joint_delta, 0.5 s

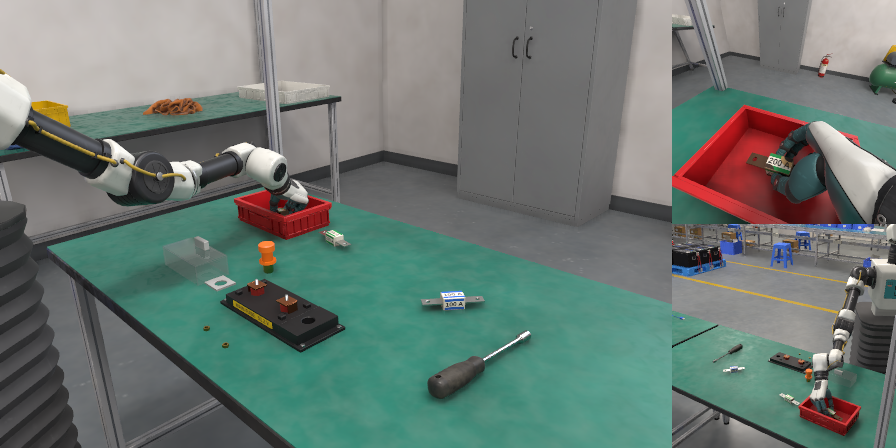R joints 47 16 43 26 -45 24, 698 -363 29, 26 43 -87, 85 -52 0, 21, tips 15 29 124, 23 65 125, 6 65 125, -10 43 56, -22 42 51. Torso joints 351. Base. Camera -584 -932 513, 89 29 -35, 30 -95 -4

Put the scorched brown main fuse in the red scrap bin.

R502499488501509495485t501515496i499493498m500492497r500500500l500500500 B500500500
